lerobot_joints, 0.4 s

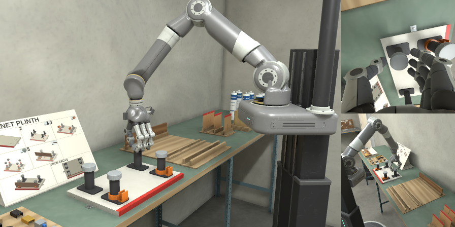R joints 31 45 19 101 -32 45 -142, 583 -158 117, -2 1 -100, -63 78 2, 59, tips 0 -42 175, 30 39 178, 0 40 178, -30 40 178. Torso joints 917. Base. Camera 512 1193 535, -5 -98 -20, -100 5 1
{"j1.pos": 31.4, "j2.pos": 44.6, "j3.pos": 18.5, "j4.pos": 101.5, "j5.pos": -31.9, "j6.pos": 44.9, "j7.pos": -142.0, "grip.pos": 39, "thumb_x.pos": 0.0, "thumb_y.pos": -42.2, "thumb_z.pos": 175.5, "index_x.pos": 30.3, "index_y.pos": 39.4, "index_z.pos": 178.1, "middle_x.pos": 0.0, "middle_y.pos": 39.8, "middle_z.pos": 178.4, "ring_x.pos": -30.3, "ring_y.pos": 39.7, "ring_z.pos": 177.7, "t1.pos": 917.1, "forward.pos": 0.0, "left.pos": 0.0, "turn_left.pos": 0.0}

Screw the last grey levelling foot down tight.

{"j1.pos": 34.4, "j2.pos": 45.9, "j3.pos": 23.0, "j4.pos": 101.0, "j5.pos": -38.0, "j6.pos": 47.1, "j7.pos": -160.9, "grip.pos": 38, "thumb_x.pos": 0.0, "thumb_y.pos": -42.7, "thumb_z.pos": 175.4, "index_x.pos": 30.3, "index_y.pos": 39.3, "index_z.pos": 178.1, "middle_x.pos": 0.0, "middle_y.pos": 39.7, "middle_z.pos": 178.5, "ring_x.pos": -30.3, "ring_y.pos": 39.8, "ring_z.pos": 177.7, "t1.pos": 917.1, "forward.pos": -0.1, "left.pos": 0.0, "turn_left.pos": 0.0}
